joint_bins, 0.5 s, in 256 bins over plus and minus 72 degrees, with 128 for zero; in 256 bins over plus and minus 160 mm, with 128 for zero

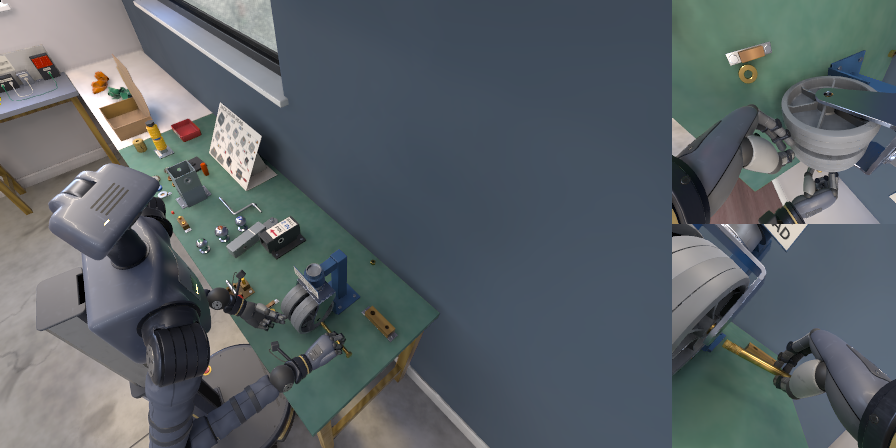R joints -30 13 -2 116 -2 -6 9, 436 -230 86, 67 4 -74, 73 12 67, 7, tips 14 35 125, 24 57 125, 5 58 125, -10 43 56, -22 42 51. L joints -41 -6 -30 120 2 -34 131, 310 -64 98, 64 -77 0, -20 -17 97, 3, tips 15 -38 124, 24 -56 126, 6 -56 125, -10 -40 66, -21 -39 60. Torso joints 798. Base. Camera 235 -603 1178, 32 57 -76, 86 -50 -2

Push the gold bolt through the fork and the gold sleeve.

128 134 126 128 135 128 134 0 128 128 128 128 128 128 128 127 127 128 128 128 128 128 128 128 128 128 128 128 128 128 9 128 128 128 128 129 127 128 128 128 128 128 128 128 128 128 128 128 128 128
